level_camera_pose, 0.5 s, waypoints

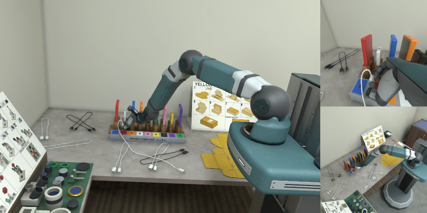R -139 647 1287, -66 75 -1, 2 4 100, 4, tips 18 33 107, 19 59 109, 6 45 63. Base. Camera 707, 4 37 93, 100 -10 0
R465662572434575499502504600004t500500500i500500500m500500500 B500500500

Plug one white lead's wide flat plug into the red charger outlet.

R465664571437578497500504600000t503527481i505474479
